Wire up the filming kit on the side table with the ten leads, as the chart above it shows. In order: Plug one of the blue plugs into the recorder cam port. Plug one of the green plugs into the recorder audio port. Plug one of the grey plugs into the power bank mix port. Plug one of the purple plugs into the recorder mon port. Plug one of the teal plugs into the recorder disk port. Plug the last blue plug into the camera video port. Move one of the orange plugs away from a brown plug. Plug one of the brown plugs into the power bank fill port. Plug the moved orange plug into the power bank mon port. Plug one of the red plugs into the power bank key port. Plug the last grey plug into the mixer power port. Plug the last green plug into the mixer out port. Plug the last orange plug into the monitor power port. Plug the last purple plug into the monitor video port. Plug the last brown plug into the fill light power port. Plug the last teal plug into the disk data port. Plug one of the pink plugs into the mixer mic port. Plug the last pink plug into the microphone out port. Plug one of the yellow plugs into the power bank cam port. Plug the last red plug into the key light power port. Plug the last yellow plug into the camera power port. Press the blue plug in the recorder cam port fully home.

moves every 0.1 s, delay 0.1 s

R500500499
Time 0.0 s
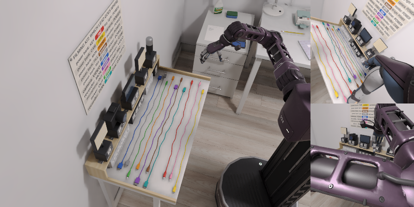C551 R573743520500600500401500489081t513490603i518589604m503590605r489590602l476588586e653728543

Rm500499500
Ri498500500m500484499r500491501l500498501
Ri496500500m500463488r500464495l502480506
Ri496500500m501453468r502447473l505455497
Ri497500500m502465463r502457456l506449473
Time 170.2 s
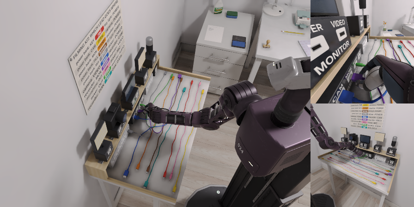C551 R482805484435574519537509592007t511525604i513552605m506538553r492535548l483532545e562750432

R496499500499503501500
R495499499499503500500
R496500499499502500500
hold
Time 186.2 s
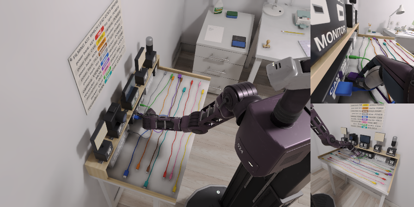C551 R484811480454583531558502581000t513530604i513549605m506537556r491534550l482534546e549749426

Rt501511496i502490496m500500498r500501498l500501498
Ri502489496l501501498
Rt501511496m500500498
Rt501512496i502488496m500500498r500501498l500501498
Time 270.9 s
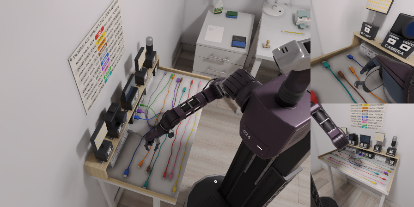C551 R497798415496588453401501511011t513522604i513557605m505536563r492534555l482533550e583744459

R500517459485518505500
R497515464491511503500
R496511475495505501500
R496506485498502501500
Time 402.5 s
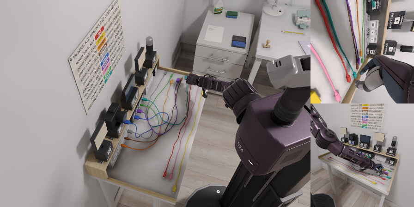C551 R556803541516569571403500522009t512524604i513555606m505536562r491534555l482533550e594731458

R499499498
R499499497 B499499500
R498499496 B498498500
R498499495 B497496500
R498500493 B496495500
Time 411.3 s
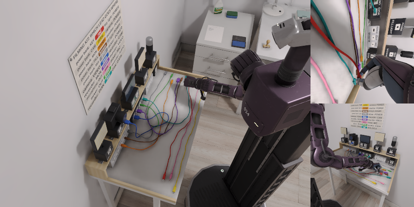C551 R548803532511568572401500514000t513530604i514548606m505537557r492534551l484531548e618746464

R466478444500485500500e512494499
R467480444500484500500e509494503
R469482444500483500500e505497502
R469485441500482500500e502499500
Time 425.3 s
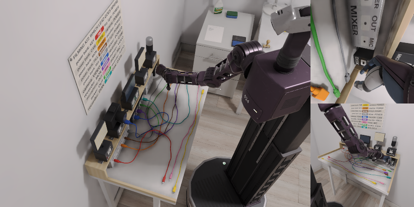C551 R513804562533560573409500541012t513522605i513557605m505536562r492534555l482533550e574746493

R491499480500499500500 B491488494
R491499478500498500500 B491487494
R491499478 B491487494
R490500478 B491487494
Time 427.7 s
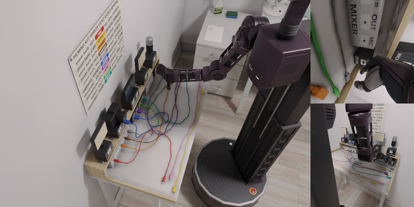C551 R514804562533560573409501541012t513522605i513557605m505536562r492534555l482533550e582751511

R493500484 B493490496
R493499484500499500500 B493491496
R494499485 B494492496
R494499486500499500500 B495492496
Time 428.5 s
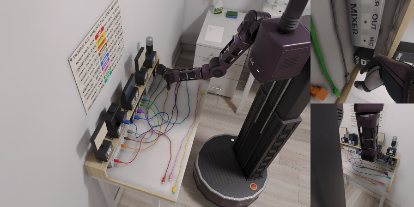C551 R514804563533560573409501541012t513522605i513557605m505536562r492534555l482533550e582749515

R497499492 B497496498
R497499493 B497496498
R497500494 B498496499
R498500495 B498497499
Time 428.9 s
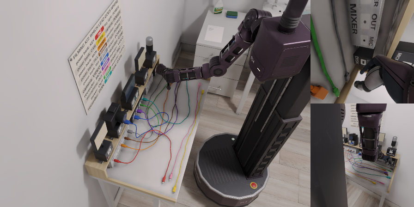C551 R513804562533560573409501541012t513522605i513557605m505536562r492534555l482533550e582749516

hold
R500499498
hold
hold
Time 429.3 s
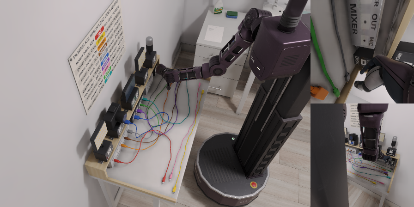C551 R513804562533560573409501541012t513522605i513557605m505536562r492534555l482533550e582749516

hold
hold
R503504504
R504509508500499500500
R505515509500498499500
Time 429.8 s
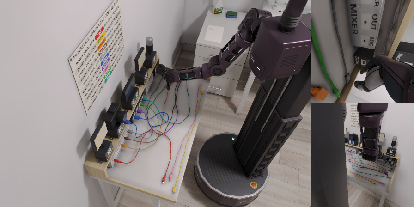C551 R514805563533560573409501541012t513522605i513557605m505536562r492534555l482533550e582749517

R504517507499498499500
R503515504
R501510501
R500507499
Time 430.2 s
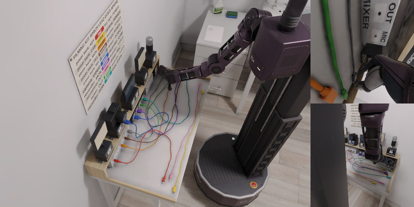C551 R515811566533560573408502539012t513522605i513557605m505536562r492534555l482533550e580748520

R500506499
hold
R501501499
R501500499
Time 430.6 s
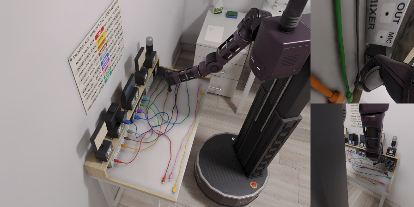C551 R515813566532560573408502539012t513522605i513557605m505536562r492534555l482533550e577746520

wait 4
R501500499
hold
R500500500
R500500500
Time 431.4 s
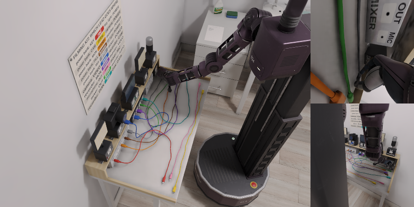C551 R515814566532560573408502539012t513522605i513557605m505536562r492534555l482533550e577746520

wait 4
R501500499
Rt500500499
hold
hold
Ri500499500
hold
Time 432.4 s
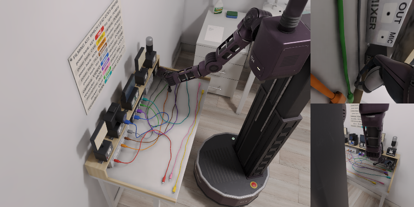C551 R515814566532560573408502539012t513522604i512557605m505536562r492534555l482533550e577746520

Rt500503500i501495500
R501500499501500501500
Rt500503501
Rt500503501i501494500
Rt500503500
Rt500505500i501494500
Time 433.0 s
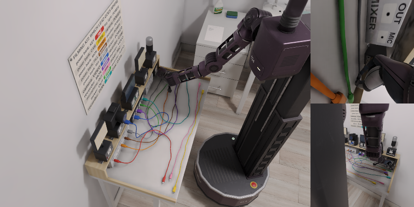C551 R515814566532560573408501539007t513526605i513554606m505536562r492534555l482533550e577746520

Rt500502500i501494500
Rt501509497i502488496m500500499l500500499
Rt502517494i504480492m500500498r500500498l501500498
Rt503524490i505475488m500500497
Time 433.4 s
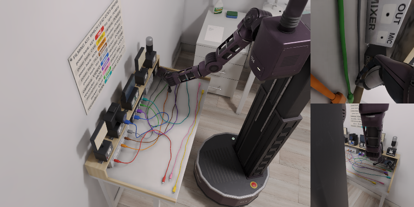C551 R515814566532560573408501539004t513527605i513552606m505536562r492534555l482533550e577746520

Rm500500497r500500497l501500498
Rt503523490i503475488m500500497l500500498
Rl502498500
Ri504479491
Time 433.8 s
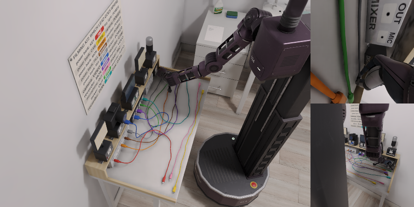C551 R515814566532560573408501539003t512528604i513550606m506536558r492534552l483533547e577746520

hold
Rl501498501
Rt503523490
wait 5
R501496500
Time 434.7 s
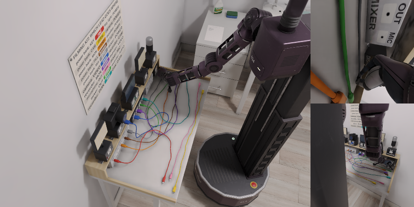C551 R515814566532560573408501539003t512529604i513551606m506536557r492534552l484529549e577746520

R500491499500499500500
R499482492500493500500
R499475484500486501500
R500473477500477501500e548516506
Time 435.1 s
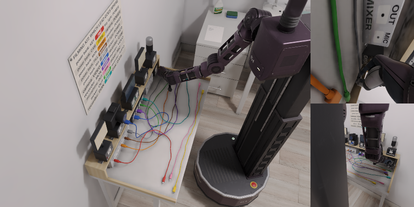C551 R514809564527560575406501534002t512529604i513551606m506536557r492534552l484529549e587751518

R499474473501470501500e548511525
R498480471501466500500e543505537
R499484471500465500500e536500538
R499487472500465500500
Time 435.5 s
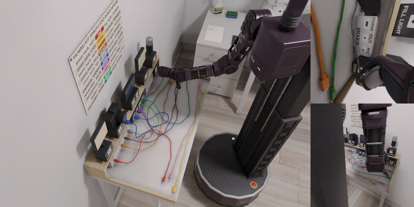C551 R513800554494560580400500493002t512529604i513551606m506536557r492534552l484529549e604753530

R498489473500465500500
R497491473500465500500
R497493472500464500500
R497496472500464500500
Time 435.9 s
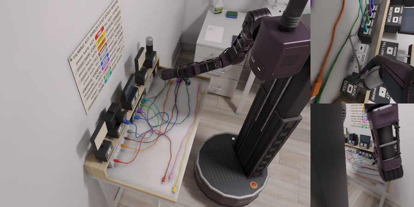C551 R511796544462560570412500452002t512529604i513551606m506536557r492534552l484529549e610750542

R496499471500465500500
R494503469500465500500
R491505469499467500500
R486508476499474499500
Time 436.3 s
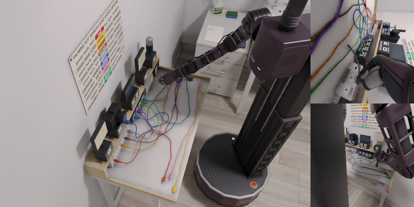C551 R509795531433559544445500416002t513529604i513551606m506536557r492534552l484529549e606742558

R482509485500483499500
R484507494500492500500
R489504499500497500500
hold
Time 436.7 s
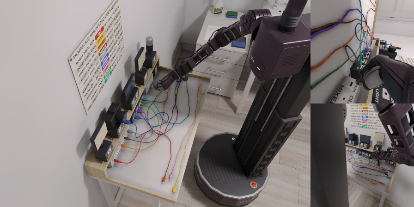C551 R502798523424560525469500405002t512529604i513551606m506536557r492534552l484529549e592737560

hold
hold
hold
hold
R497506501499499500500
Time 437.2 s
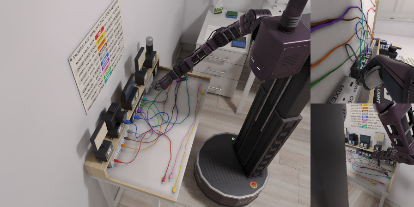C551 R501799523424560524470500405002t512529604i513551606m506536557r492534552l484529549e592737560

R495512503498497500500
R493515503498496501500
R493514503498497501500
R494509502499498500500
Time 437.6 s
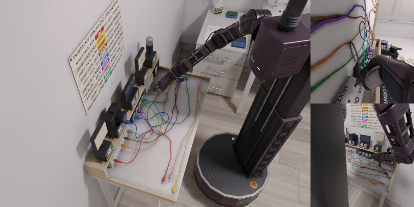C551 R499804524422560520473498404002t512529604i513551606m506536557r492534552l484529549e590738558

R496504502
R498501501
hold
R500500499
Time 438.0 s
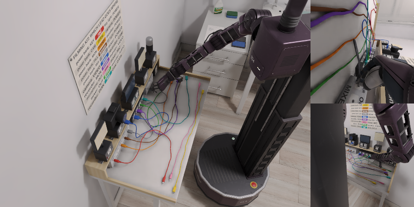C551 R497805525422560519475497403002t512529604i513551606m506536557r492534552l484529549e587738555

hold
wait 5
R500498499499501501500
R499498500498501502500
R498499500498501501500
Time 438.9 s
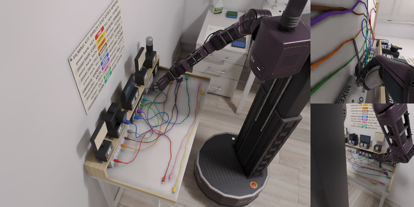C551 R497805525422560519474496404002t512529604i513551606m506536557r492534552l484529549e587738555

R497499500
R497499500
R497499500
hold
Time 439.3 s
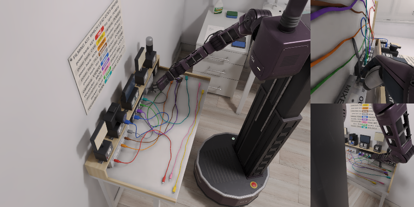C551 R496805525422560518473494404002t513529604i513551606m506536557r492534552l484529549e587739554

hold
hold
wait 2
Rt501512496i502485495m500500504r499500502l498503501
R498500500t503525489i505473487m500500502r499501500l499503500
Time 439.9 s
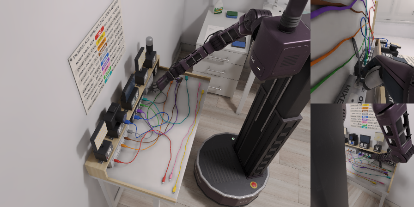C551 R496805525422560518473494404003t513529604i513551606m506536558r492534553l484530549e586739554

R498500501500500501500t505535481i508464478m500501498r500501498l500502499
R497500501499500501500t504535481m500500497l501500498
R496500502m500500497r500500498l501500498
R495500502499499500500m500500497r500500498l500500498
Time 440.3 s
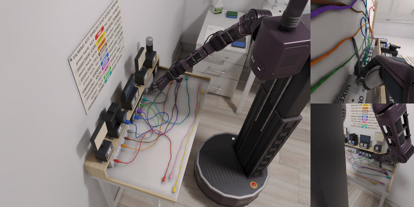C551 R496805526421559517474493404002t513529604i513551606m506537557r492535551l483532547e586739554

R494500502499499501500
R493499502m500500498r500500498l500500498
R492499503
Rm500501498r500501498l500501498
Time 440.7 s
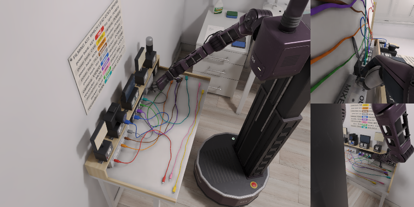C551 R495805526421559516475492404002t514530604i513551606m506537554r492534549l483532545e585739553

R492500503
hold
hold
hold
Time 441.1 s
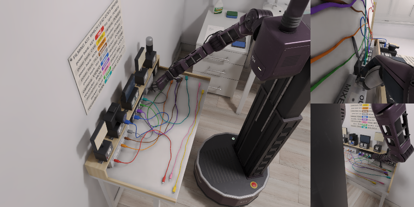C551 R495805526421559515475492403002t514530604i513551606m506538553r492535548l482533544e585739553

R492500503501498500500
R492500503502496500500
R491499504502495499500t502533482r499501499l500501499
R491499504502496499500
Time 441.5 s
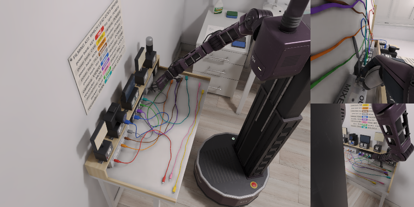C551 R495805526421559513479493402002t515530604i513552606m506538553r492535548l482533544e584738554

hold
hold
R492500503501500501500
hold
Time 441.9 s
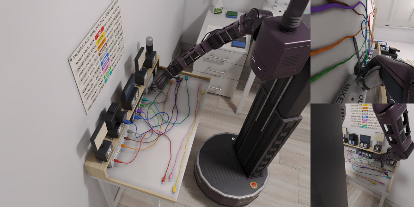C551 R495805526421560511482495402002t515530604i513552606m506538553r491536547l482534543e582736554

hold
R491500502500499500500
R491500503501497500500
R490499503501496500500
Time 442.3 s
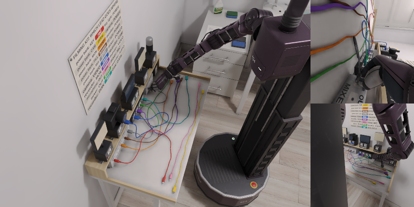C551 R495805526421560509485495401002t515530604i513552606m506538553r491536547l482534543e581736554

R490499503501496500500t503533482l500501500
R492500502
hold
hold
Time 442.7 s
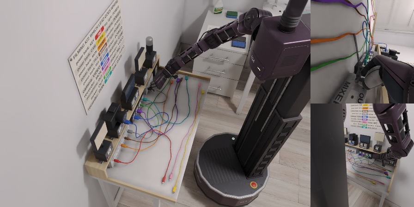C551 R493805527420560507488496401002t516530604i513552606m506538553r491536547l481535543e579735554

hold
hold
R498500500t500518493i504480492
R499501500t499500500i500499500
R501501499t500498500i498502500
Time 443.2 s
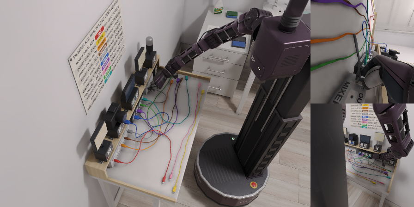C551 R493805527420560507488496401003t517529604i518552606m506538552r491536547l481535543e579735554

R503501498t499497499i494504499
R503500498t499495500i497505499m500499502r500500501l500500501
R503500498t498494500m500499506r501497503l500499503
R505500497500503500500t497496501i499502500m500498506r500499504l500499502
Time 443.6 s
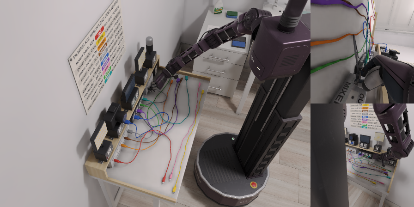C551 R494805527420560507488496401010t515524604i513556606m506537554r491536547l481535544e580735555

R507500495501507500500t498499500i500499500m500498504r500498504l501499504
R508501494502509500500m499500504r500500505
R509501494502509499500
R509501494502509499500m500501503l500500501
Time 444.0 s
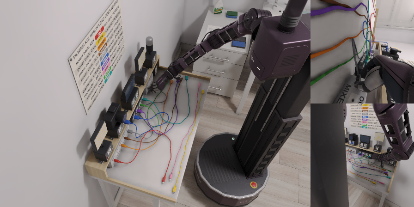C551 R496806526422560516479497402011t513522604i512557606m505535560r492534553l482533548e585737555

R508501495502508500500t499500500r500500502l500500501
R505501497502506500500l500500501
hold
R500500499500500500500
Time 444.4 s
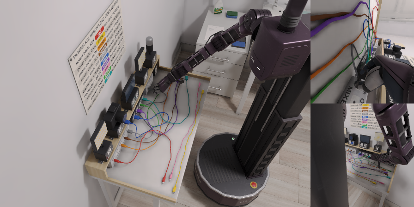C551 R499806525424560525469500405012t513522604i512557606m506536562r492534555l482533549e590740554

R500499499
hold
hold
hold
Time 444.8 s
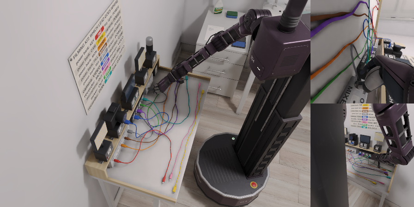C551 R499806525424560524470500405012t512522604i512557606m506536562r492534556l482533549e589740554

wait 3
R500500500
R500501501
R499501502
R499500502
R500500501
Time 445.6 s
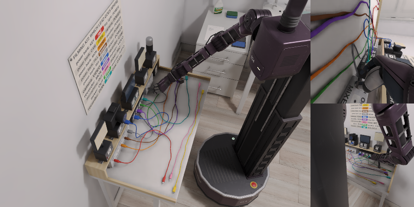C551 R499806525424560524470500405012t512522604i512557606m506536562r492534556l482533549e589740554

hold
hold
hold
Rt500504500i500494500l501499501
hold
